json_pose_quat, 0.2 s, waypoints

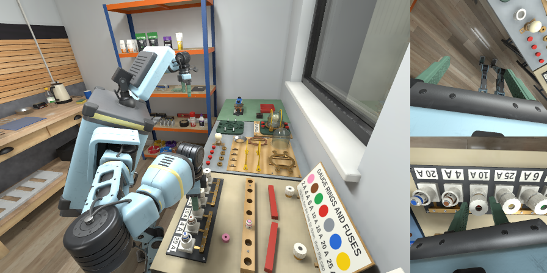R 286 -395 930, 0 0 -100, 35 94 0, 42. L 479 282 1157, 0 0 -100, 0 -100 0, 110. Base. Camera 164 -874 1461, 30 83 -47, 93 -37 -6
{"right": {"position": [0.286, -0.395, 0.930], "rotation": [0.001, 0.178, 0.984, 0.000], "gripper": 0.042}, "left": {"position": [0.479, 0.282, 1.157], "rotation": [0.000, 1.000, 0.001, 0.000], "gripper": 0.110}, "base": [0.000, 0.000, 0.000]}

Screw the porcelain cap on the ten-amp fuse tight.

{"right": {"rotation": [0.001, -0.068, 0.998, 0.000]}}
